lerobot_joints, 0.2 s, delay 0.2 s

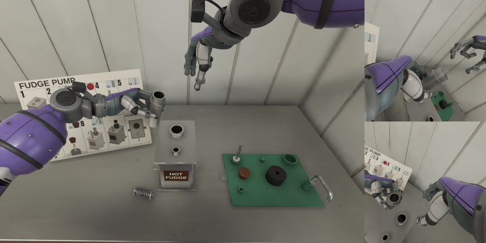R joints 142 39 -123 109 84 -47 70, 510 -78 1194, 0 19 -98, 99 13 3, 52, tips 15 14 125, 23 80 126, 6 80 126, -10 40 66. L joints 59 36 -45 82 118 -51 12, 513 24 1094, -38 -87 -31, -92 40 0, 24, tips 14 -26 124, 23 -65 125, 6 -65 125, -10 -43 56. Torso joints 515. Base. Head -6 43. Camera 115 -8 1416, 73 -7 -68, -10 -100 0
{"right_j1.pos": 142.1, "right_j2.pos": 39.0, "right_j3.pos": -122.8, "right_j4.pos": 109.2, "right_j5.pos": 84.2, "right_j6.pos": -46.6, "right_j7.pos": 70.4, "right_grip.pos": 54, "right_thumb_x.pos": 15.4, "right_thumb_y.pos": 13.5, "right_thumb_z.pos": 124.6, "right_index_x.pos": 23.3, "right_index_y.pos": 80.2, "right_index_z.pos": 125.7, "right_middle_x.pos": 6.4, "right_middle_y.pos": 80.2, "right_middle_z.pos": 125.7, "right_ring_x.pos": -9.9, "right_ring_y.pos": 40.2, "right_ring_z.pos": 66.1, "left_j1.pos": 59.2, "left_j2.pos": 36.0, "left_j3.pos": -45.1, "left_j4.pos": 81.7, "left_j5.pos": 117.7, "left_j6.pos": -50.7, "left_j7.pos": 12.0, "left_grip.pos": 25, "left_thumb_x.pos": 14.3, "left_thumb_y.pos": -25.6, "left_thumb_z.pos": 124.1, "left_index_x.pos": 23.5, "left_index_y.pos": -64.6, "left_index_z.pos": 125.1, "left_middle_x.pos": 6.3, "left_middle_y.pos": -65.2, "left_middle_z.pos": 125.2, "left_ring_x.pos": -10.2, "left_ring_y.pos": -42.9, "left_ring_z.pos": 55.8, "t1.pos": 514.7, "forward.pos": 0.0, "left.pos": 0.0, "turn_left.pos": 0.0, "pan.pos": -5.7, "tilt.pos": 43.0}

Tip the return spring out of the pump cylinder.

{"right_j1.pos": 143.1, "right_j2.pos": 28.8, "right_j3.pos": -123.2, "right_j4.pos": 105.3, "right_j5.pos": 86.2, "right_j6.pos": -52.9, "right_j7.pos": 68.6, "right_grip.pos": 54, "right_thumb_x.pos": 15.5, "right_thumb_y.pos": 13.3, "right_thumb_z.pos": 124.6, "right_index_x.pos": 23.3, "right_index_y.pos": 80.4, "right_index_z.pos": 125.7, "right_middle_x.pos": 6.4, "right_middle_y.pos": 79.8, "right_middle_z.pos": 125.6, "right_ring_x.pos": -9.9, "right_ring_y.pos": 40.1, "right_ring_z.pos": 65.7, "left_j1.pos": 54.5, "left_j2.pos": 25.8, "left_j3.pos": -41.0, "left_j4.pos": 75.1, "left_j5.pos": 124.2, "left_j6.pos": -49.3, "left_j7.pos": 7.0, "left_grip.pos": 10, "left_thumb_x.pos": 17.7, "left_thumb_y.pos": -49.6, "left_thumb_z.pos": 117.0, "left_index_x.pos": 22.5, "left_index_y.pos": -53.3, "left_index_z.pos": 121.0, "left_middle_x.pos": 6.0, "left_middle_y.pos": -53.4, "left_middle_z.pos": 119.9, "left_ring_x.pos": -10.1, "left_ring_y.pos": -42.1, "left_ring_z.pos": 56.2, "t1.pos": 515.8, "forward.pos": -0.3, "left.pos": -0.2, "turn_left.pos": 0.0, "pan.pos": -5.7, "tilt.pos": 43.1}
